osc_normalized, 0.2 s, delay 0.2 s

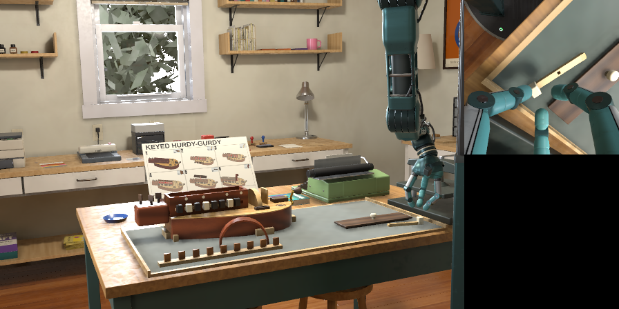R 49 -329 79, 19 7 -98, 88 -46 14, 29, tips 0 -23 152, 20 11 152, -20 11 152. Base. Camera -111 1447 503, 41 -90 -14, -91 -41 -3

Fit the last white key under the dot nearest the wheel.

[-0.004, 0.001, -0.004, 0.000, 0.000, 0.000, 0.60, 0.000, 0.000, 0.000, 0.000, 0.000, 0.000, 0.000, 0.000, 0.000, 0.000, 0.000, 0.000]
